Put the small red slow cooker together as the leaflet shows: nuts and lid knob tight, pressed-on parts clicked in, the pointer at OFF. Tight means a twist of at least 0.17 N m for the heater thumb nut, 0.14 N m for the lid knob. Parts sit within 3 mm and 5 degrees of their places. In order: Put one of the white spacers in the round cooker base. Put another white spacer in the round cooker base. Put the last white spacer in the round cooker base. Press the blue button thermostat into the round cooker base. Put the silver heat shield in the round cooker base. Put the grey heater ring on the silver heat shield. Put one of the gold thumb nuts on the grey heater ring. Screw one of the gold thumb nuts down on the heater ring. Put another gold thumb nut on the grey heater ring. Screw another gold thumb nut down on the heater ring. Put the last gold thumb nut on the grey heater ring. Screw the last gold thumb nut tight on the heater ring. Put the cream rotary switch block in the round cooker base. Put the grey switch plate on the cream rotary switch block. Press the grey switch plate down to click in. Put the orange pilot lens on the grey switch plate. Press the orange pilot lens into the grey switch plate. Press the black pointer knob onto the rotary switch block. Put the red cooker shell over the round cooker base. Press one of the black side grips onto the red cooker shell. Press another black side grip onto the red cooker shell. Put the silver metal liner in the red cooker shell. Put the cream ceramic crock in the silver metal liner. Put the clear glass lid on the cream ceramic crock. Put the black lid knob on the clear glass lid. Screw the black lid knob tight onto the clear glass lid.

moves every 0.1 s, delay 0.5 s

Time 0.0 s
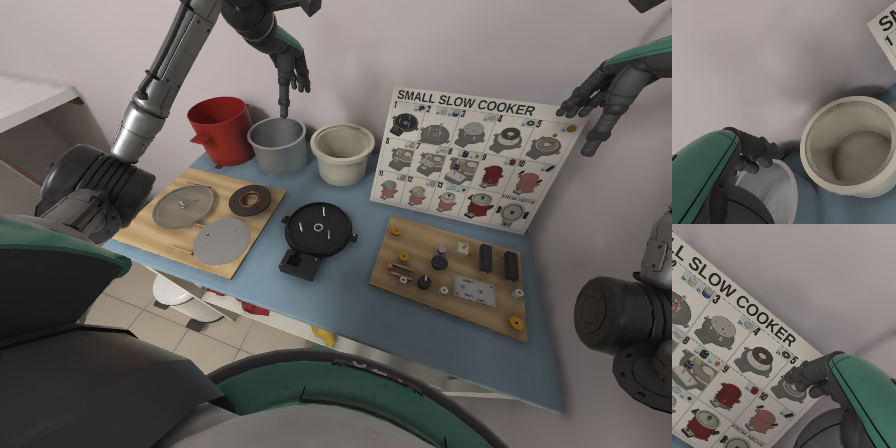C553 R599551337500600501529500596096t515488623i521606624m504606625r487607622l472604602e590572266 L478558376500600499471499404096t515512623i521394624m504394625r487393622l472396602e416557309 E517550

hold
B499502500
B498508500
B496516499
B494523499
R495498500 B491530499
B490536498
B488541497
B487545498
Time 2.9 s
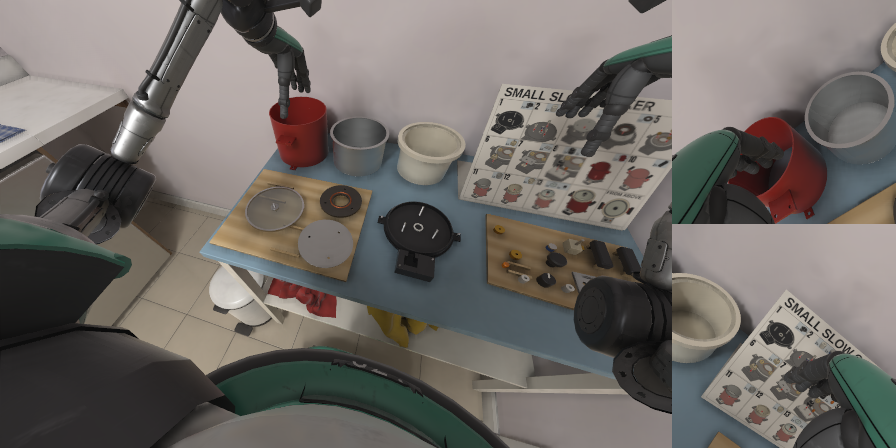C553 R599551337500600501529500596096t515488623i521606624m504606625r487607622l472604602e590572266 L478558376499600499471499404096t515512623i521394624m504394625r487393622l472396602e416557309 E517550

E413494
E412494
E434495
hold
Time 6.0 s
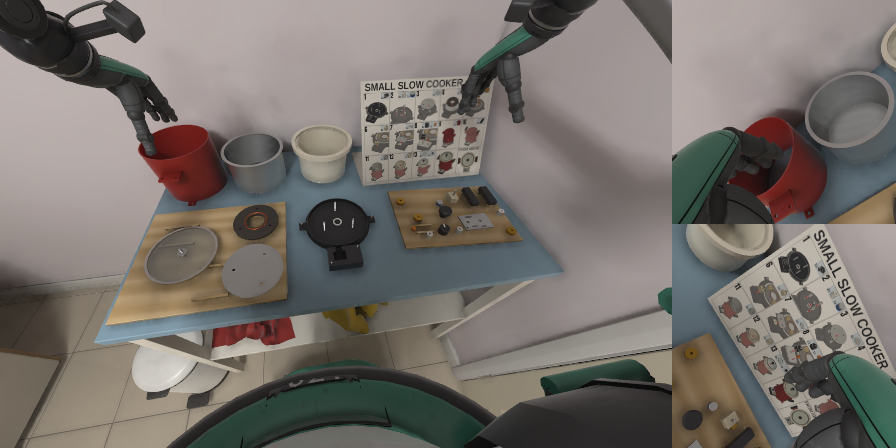C552 R584553362526595481462528588096t515488623i521606624m504606625r487607622l472604602e616535281 L418558351500600499516499401096t515512623i521394624m504394625r487393622l472396602e391557264 E491548

hold
R500500500500500500500
hold
hold
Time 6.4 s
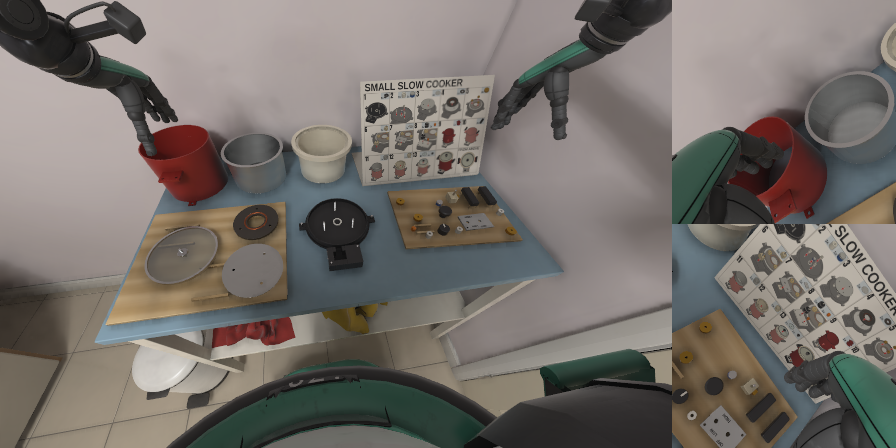C552 R597556355513595472466531589096t515488623i521606624m504606625r487607622l472604602e622532272 L418558351500600499516499401096t515512623i521394624m504394625r487393622l472396602e391557265 E491548

hold
L502503499499503500500
L504510496498508499500
L508518493497515498500
L511524489497522497500
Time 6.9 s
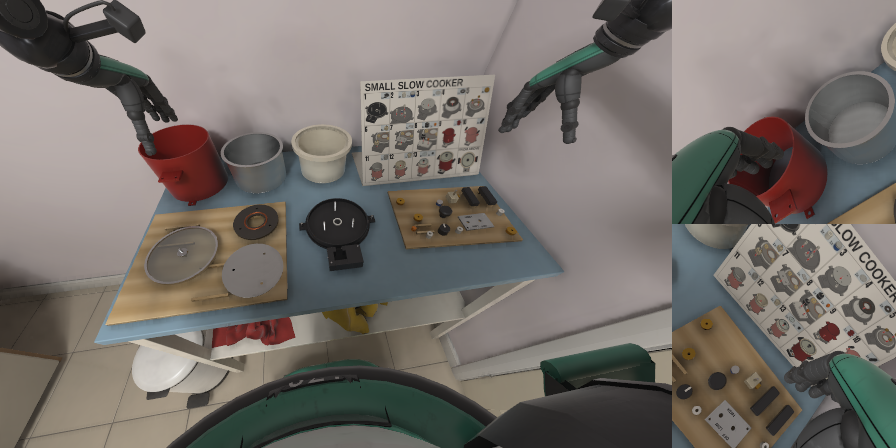C552 R599556354511595471467531589096t515488623i521606624m504606625r487607622l472604602e622531271 L418558351500600499516499401096t515512623i521394624m504394625r487393622l472396602e391557265 E491548

L515529485498528495500
L518531481500532493500
L520530478503534490500e493513474
L521527477506534488500e492511471
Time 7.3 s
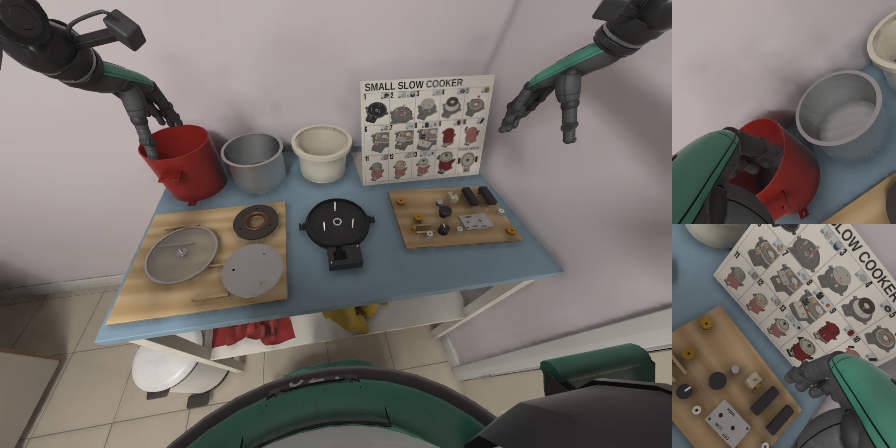C552 R599556354511595471467531589096t515488623i521606624m504606625r487607622l472604602e622531271 L420563350501600496503496400096t515512623i521394624m504394625r487393622l472396602e391559263 E491548

L520522476510532487500e493510470
L518516476513528485500e493510469
L516511478516524484500e494507469
L513506482517519484500e494504471
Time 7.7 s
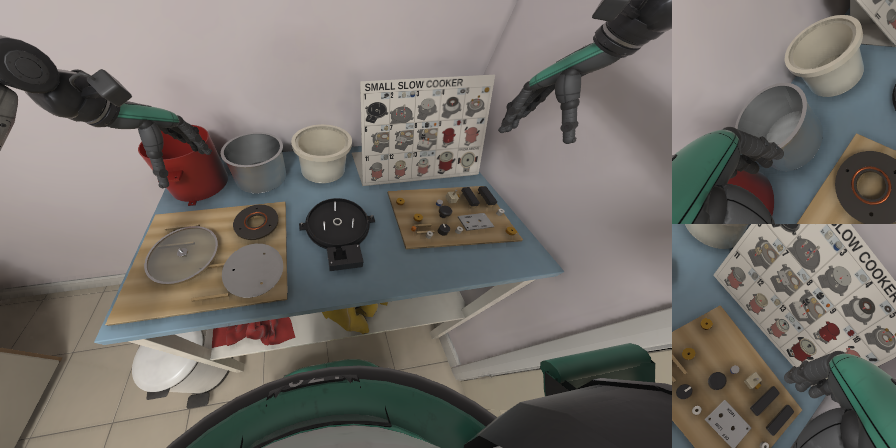C552 R598556354511595471467531589096t515488623i521606624m504606625r487607622l472604602e622531271 L428575342509599494458498409096t515512623i521394624m504394625r487393622l472396602e388566253 E491548

L509501486517513486500e495501474
L506500489516508488500e496501477
L503498492514505490500e497499481
L501498495510503492500e498498486
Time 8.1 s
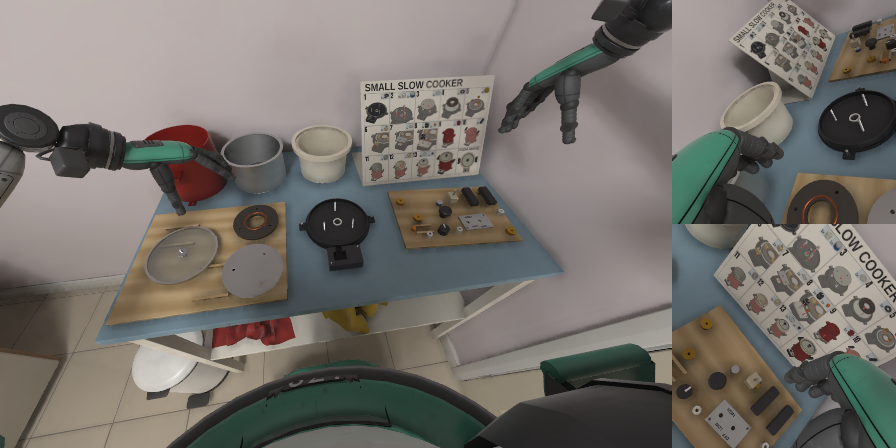C552 R599556354511595471467531589096t515488623i521606624m504606625r487607622l472604602e622531271 L437583332529596505427526437096t515512623i521394624m504394625r487393622l472396602e385569240 E491548

L500499498507501494500e498498491
L500500499504500497500
hold
L500499500
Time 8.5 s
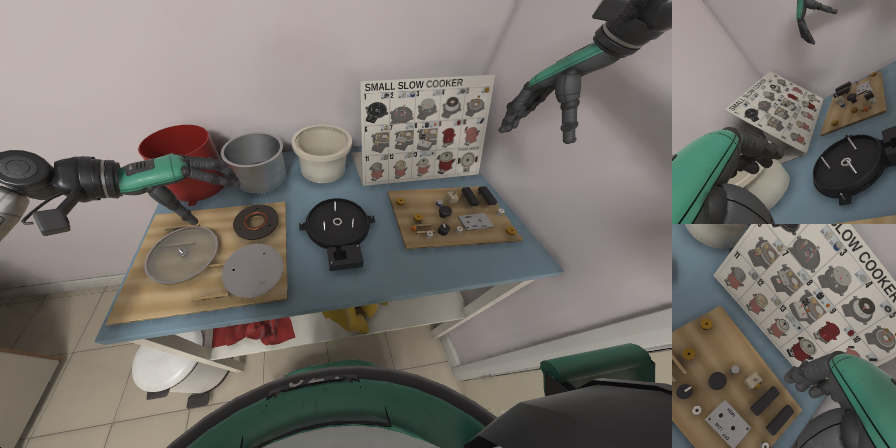C552 R599556354511595471467531589096t515488623i521606624m504606625r487607622l472604602e622531272 L440582328547585522426552457096t515512623i521394624m504394625r487393622l472396602e383569230 E491548

hold
hold
hold
Ri501500500r500492501l500499501
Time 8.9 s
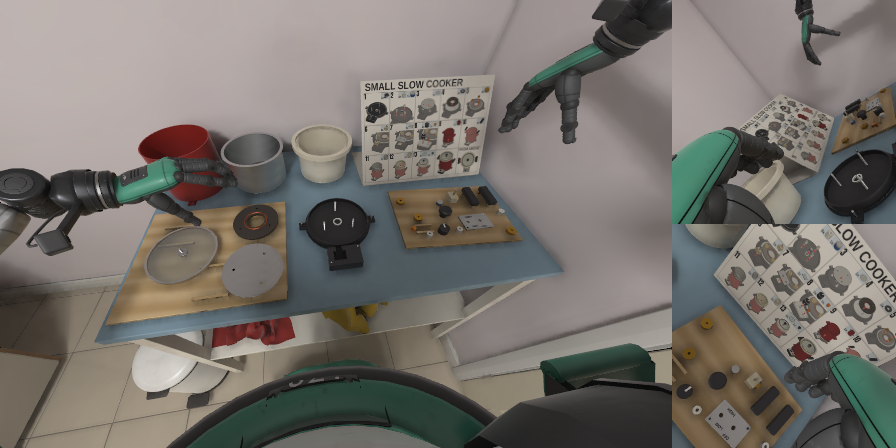C552 R599556354511595471467531589096t515488623i521606624m504606625r487607622l472604602e622531271 L440582328552581528429559462096t515512623i521394624m504394625r487393622l472396602e383569227 E491548

Ri502500500m501500500r500462496l502480507
Ri502500500m502500500r502437471l505448498
Rr502448450l507438471
Rr502475452l505460452
Rr501496474l502488464
Rl500501483
hold
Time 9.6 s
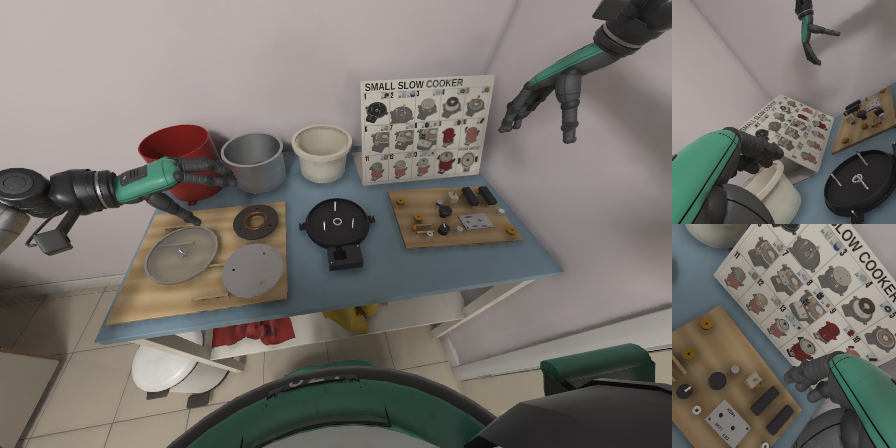C552 R599556354511595471467531589096t515488623i522605624m505606625r487579621l473591608e622531271 L440582328552581528429559461096t515512623i521394624m504394625r487393622l472396602e383569227 E491548

R499496499500499501500t500505501i500491501m500494500r500500499l500500497
R497490499501498501500t500511501i500486501m500489500
R490499497502494502500t500511501i501486500m500488500
R481521493504489504500t500513500i501489500m500488500
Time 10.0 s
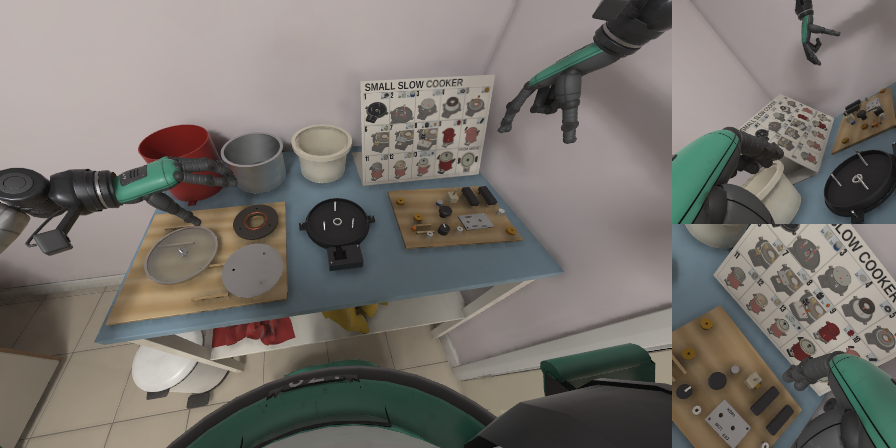C552 R598556354511595471467531589096t515488623i523606624m506606625r490540568l479538563e622531271 L440582328552581528429559461096t515512623i521394624m504394625r487393622l472396602e383569227 E491548

R475539491506486505500t500512500i500488500m500488500
R473544490506484505500t500513500i500487500m500488500
R473545490506484506500t500513500i500488500m500488500
R473545490506484506500t500511500i500488500m500488500
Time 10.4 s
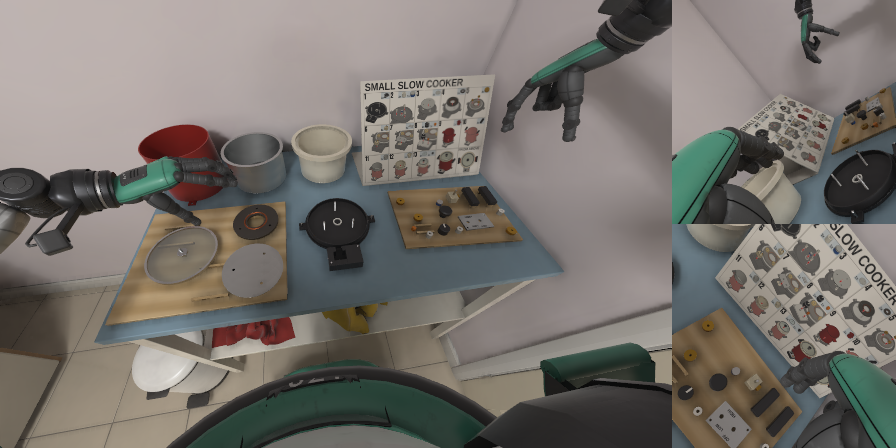C552 R597554354511596472464530589085t515496624i523594625m506598625r490540567l478539560e622531271 L440582328552581528429559461096t515512623i521394624m504394625r487393622l472396602e383569227 E491548

R473546490506484506500t500510500i500495500m500488500
R473545491506484506500t500509500i500495500m501495500
R474544491506485506500t500503500m501495500
R475543491506485506500t500503500m500497500
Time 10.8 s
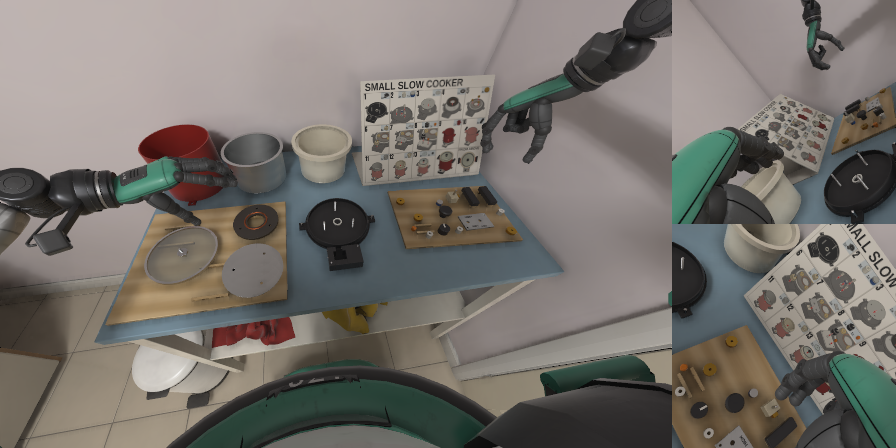C552 R587570351510598482444520581055t515511624i524578625m506583625r490540567l478539560e625533263 L440582328552581528429559461096t515512623i521394624m504394625r487393622l472396602e383569227 E491548

R478537492505487505500t500503499i500498499m500497499r500501499
R484527494504491504500t501512497i499494498m499494498r500500497l501501498
R490516496503495503500t500501500i500499500m500499500r500500499l501500500
Rt500505499i500498500m500497499r500500499l501500499
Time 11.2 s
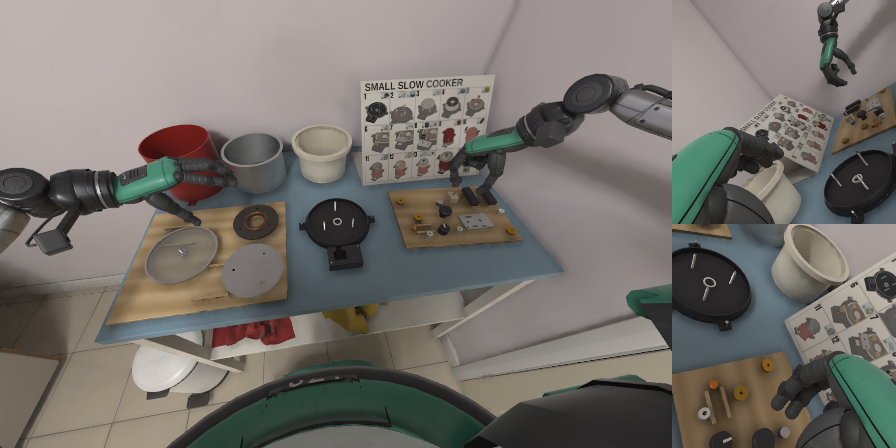C552 R575589347505600493426509567032t515523624i524569625m506571625r490540567l478539560e626534261 L440582328552581528429559461096t515512623i521394624m504394625r487393622l472396602e383569227 E491548

Rt499495501i500503501m500503501r500500501l500500501
Rr500500501
Rt500496501
R501506498t500501500i501500500m500499500
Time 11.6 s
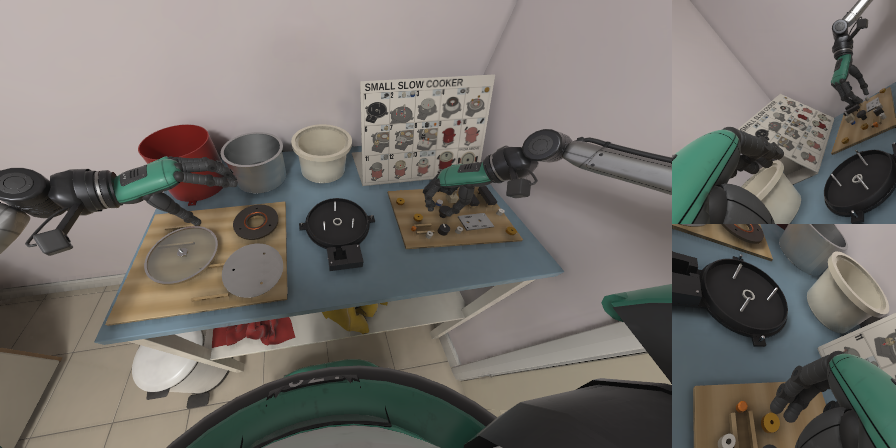C552 R567603345500600500416500554020t516530623i523565624m506565624r490540565l479539559e625536262 L440582328552581528429559461096t515512623i521394624m504394625r487393622l472396602e383569227 E491548

R502517494t501509498i500496499m500495498r500500499l500500499
R502526492t500502500i500499500m500499500r500501500l501500500
R502532492500501499500t501509498i499496499m500496499r500500499l500500499
R502531494t500496501i500501500m500501501r500500501l500500501
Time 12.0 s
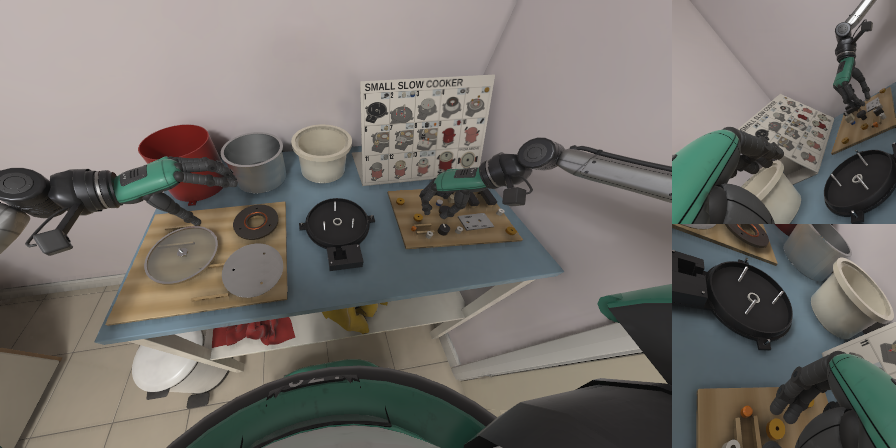C552 R566604345499600501415499553025t515527624i523567625m506568625r490540566l479539559e625536262 L440582328552581528429559461096t515512623i521394624m504394625r487393622l472396602e383569227 E491548

R501524497t500503500i500498500m500498500r500500499l500500499
R500515499t499494502i500502501m500502501r500500501l500500501
R500506500
Ri500504501
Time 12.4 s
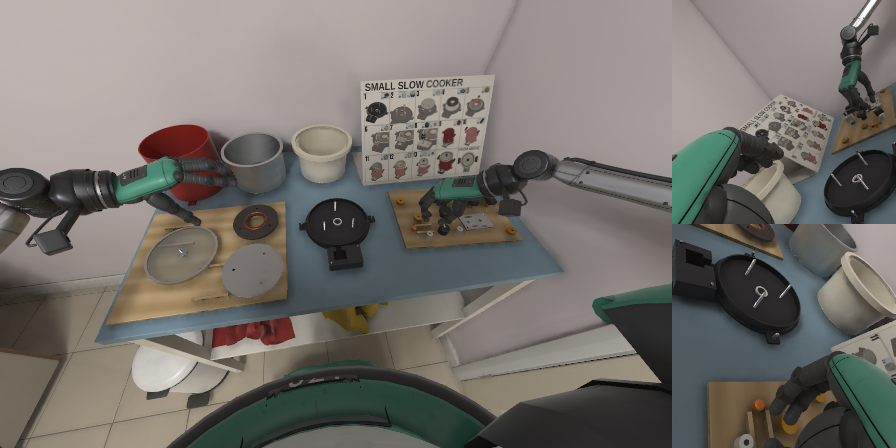C552 R567612343499600501415499553019t515531623i524565625m506565624r490540565l479539559e625538262 L440582328552581528429559461096t515512623i521394624m504394625r487393622l472396602e383569227 E491548

Ri501504501m501504502
R501504500i501505501
Rt500506500i500498501m500498502
Ri500498501
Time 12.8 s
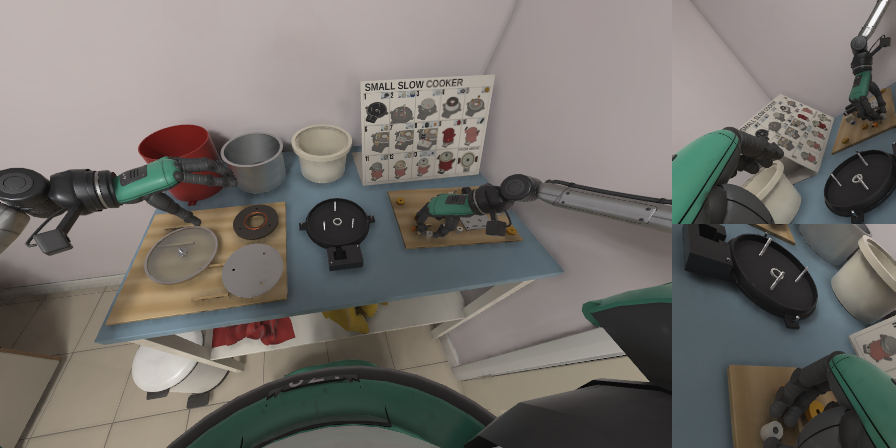C552 R567621342500600501416499554017t515530624i523562624m506563624r490540566l478539559e625539264 L440582328552581528429559461096t515512623i521394624m504394625r487393622l472396602e383569227 E491548

Rt500506500i500497501m500497502
Rt500506500i500496500m500497501
Rt500501500i500495500m500496501
Ri500500499
Ri500501500m500496501
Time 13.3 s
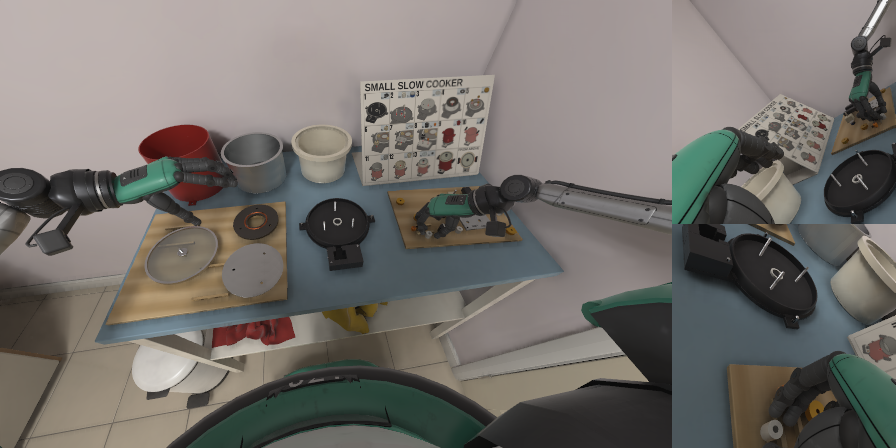C551 R567621342500600501416499554016t515531625i524562625m506563624r490540566l478539560e625539264 L440582328552581528429559462096t515512623i521394624m504394625r487393622l472396602e383569227 E491548

Rm500496501
hold
Rm500496501
hold
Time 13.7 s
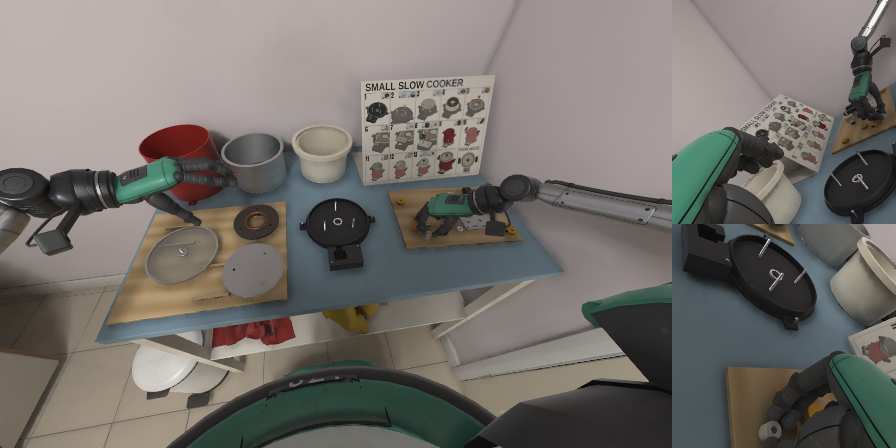C551 R567620342500600502416499554011t515533625i524558626m506559625r490540566l478539560e625540264 L440582328552581528429559461096t515512623i521394624m504394625r487393622l472396602e383569227 E491548

Rt500505498i500498499m500501500
Rt501511497i499495498m500499499r500500498l501500499
Rt501515496i499493498m500497498r500500497l501500497
Rt502515495i498492497m500495498r500500497
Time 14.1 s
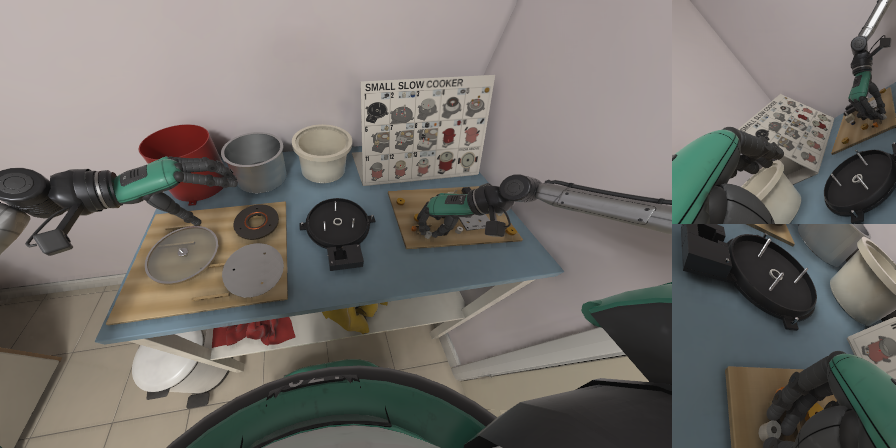C551 R567620342500600502416499554009t515533625i524560626m506555625r490540566l478539560e625540264 L440582328552581528429559462096t515512623i521394624m504394625r487393622l472396602e383569227 E491548

Ri498491497r500500497l501500497
Ri498490497m500498500r500500497
Rt502512496m500499500r500500497l501500498
Rr500500497l500500498
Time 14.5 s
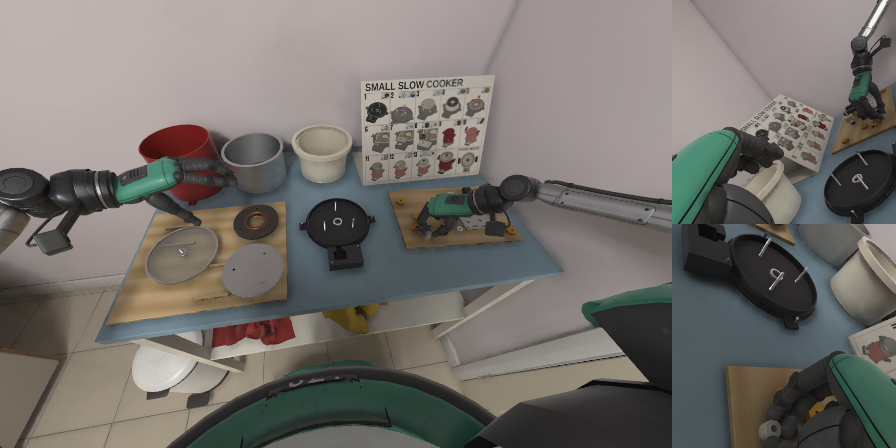C552 R567621342500600502416499554006t515535624i524559625m506553623r490540565l479539559e625540264 L440582328552581528429559461096t515512623i521394624m504394625r487393622l472396602e383569227 E491548

R500500500500500500500
Ri498489496r500501497l500500498
hold
hold
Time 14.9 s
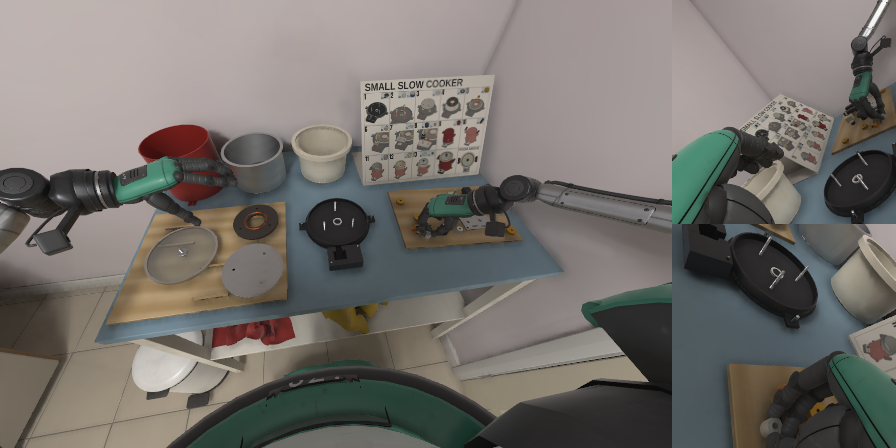C552 R567621342500600501416499554003t514537624i524560626m506550623r490540561l479539556e625540264 L440582328552581528429559461096t515512623i521394624m504394625r487393622l472396602e383569227 E491548

R500500500t503512496r499501499l500501499
hold
hold
Rt504513496m500499500r500501499l500501499
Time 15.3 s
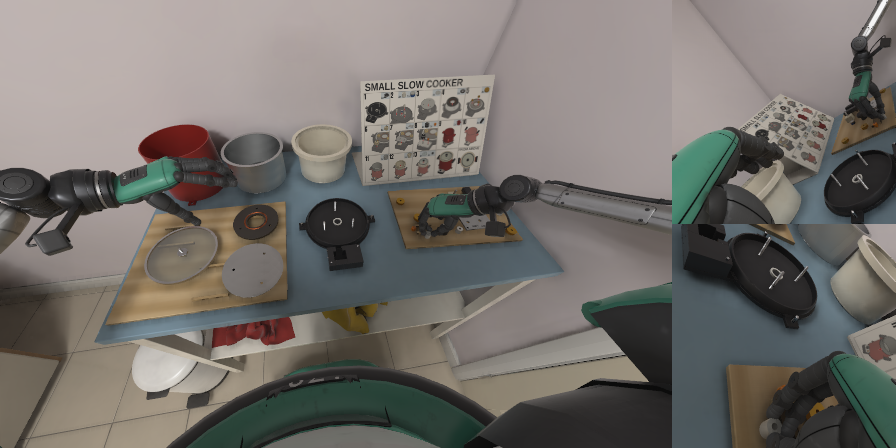C552 R567621342500600501416499554003t514537624i525559626m506551623r491540558l479539553e625539263 L440582328552581528429559461096t515512623i521394624m504394625r487393622l472396602e383569227 E491548

Rt503509497i498493497
R500502499t501503499i499498499m500499500l501500500
R501503499499500500500t500499500i500501500m500501500r500499501l500499501
Rt500499500i500501500m500502500
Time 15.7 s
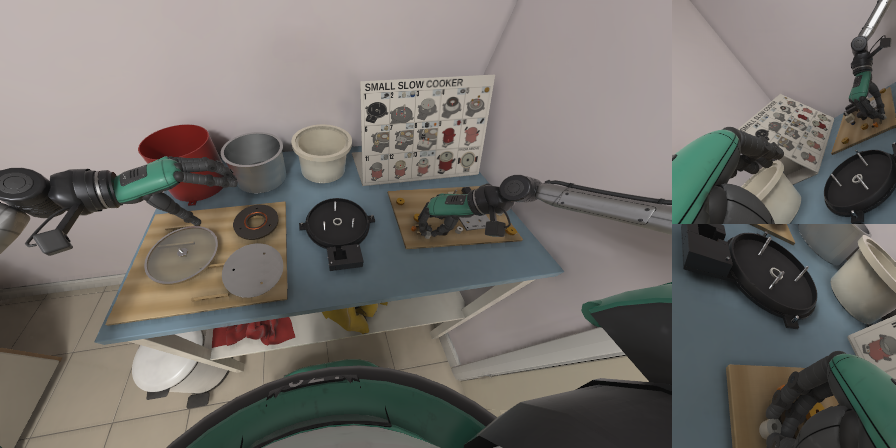C552 R567621342500600501416499554003t514537624i525559625m506551623r490541557l479540552e625539263 L440582328552581528429559461096t515512623i521394624m504394625r487393622l472396602e383569227 E491548

R501503499t500498500i500502500m500503500
Rt500498500i500502500m500504501
Rt500494500i500506500m500511502r500500502l501500501
Rt501492500i500510500m500518503r500498503l500500503
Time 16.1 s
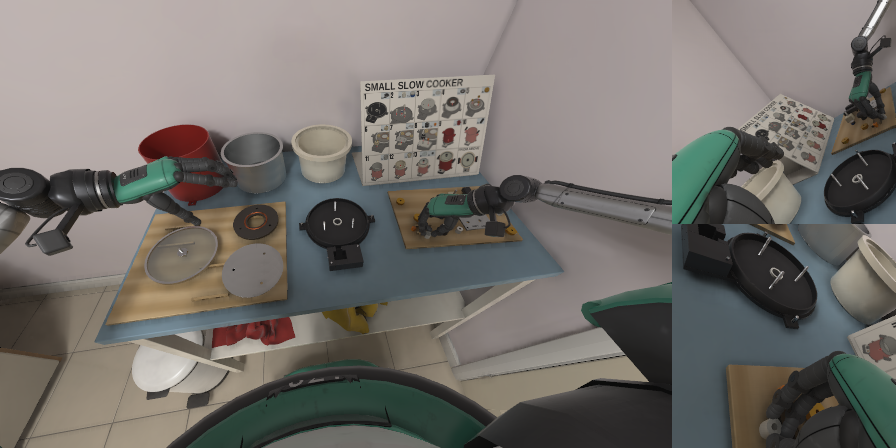C552 R567621342500600501416499554005t514536624i525560625m506551623r490542557l479541552e625540264 L440582328552581528429559461096t515512623i521394624m504394625r487393622l472396602e383569227 E491548

Ri499510500m500520504r500499506l501499503
Ri498509500m501519504l500500502
Rm501516504l500500502
Rm501515504r500500502l500500502
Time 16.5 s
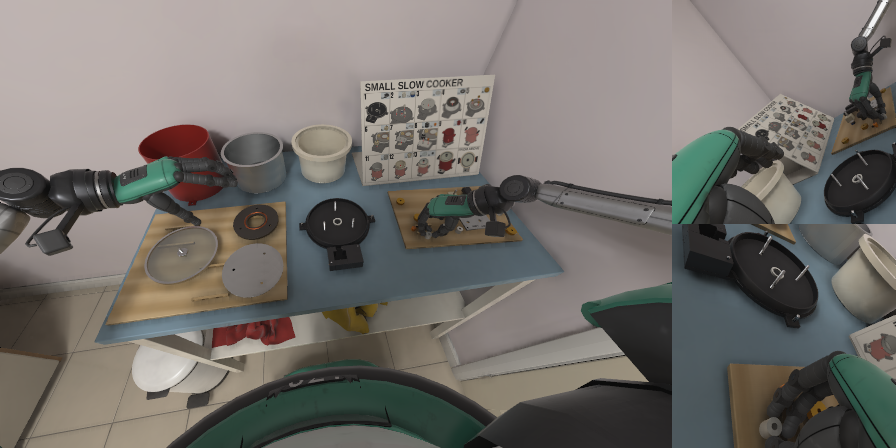C552 R567621342500600501416500554010t514533624i525562625m506553622r490541558l478540553e625540264 L440582328552581528429559461096t515512623i521394624m504394625r487393622l472396602e383569227 E491548

Ri499502501m501512505r500500502
Ri500501501l501500502
Ri500500501r500501501
R499503500i500499500m501510505l500500502
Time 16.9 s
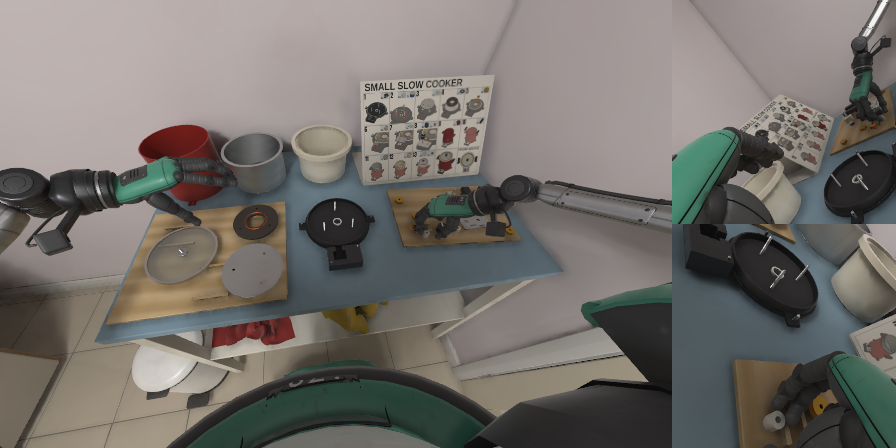C551 R567621342500600501416500554028t515526624i523572625m506567623r490540563l478540556e625539264 L440582328552581528429559462096t515512623i521394624m504394625r487393622l472396602e383569227 E491548

Ri500499500
Ri500498500m500510505
R499501500499499500500i501496500
R500493500499498500500
R500486501499495499500m500509503
R499483502500490499500m500498499
